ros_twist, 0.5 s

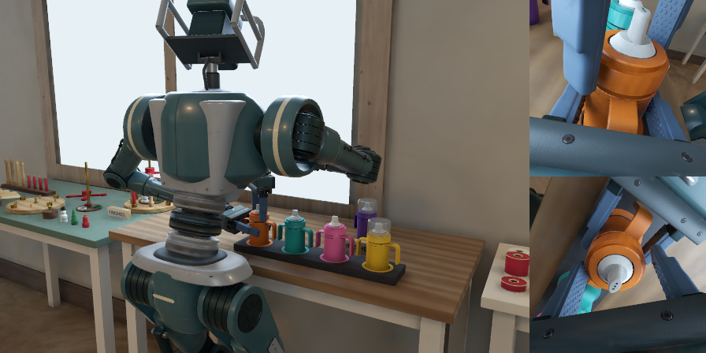R 257 14 109, 1 0 -100, 67 75 0, 68. L 255 6 64, 2 -98 -21, -100 -2 -1, 56. Base. Camera -850 -695 483, 83 52 -19, 53 -85 0

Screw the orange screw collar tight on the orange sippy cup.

right_twist: {linear: {x: 0.000, y: 0.001, z: -0.001}, angular: {x: 0.00, y: 0.00, z: 2.14}}
right_gripper: {position: 0.068}
left_twist: {linear: {x: 0.000, y: 0.000, z: 0.000}, angular: {x: 0.00, y: 0.00, z: 0.00}}
left_gripper: {position: 0.048}
cmd_vel: {linear: {x: 0.000, y: 0.000}, angular: {z: 0.000}}
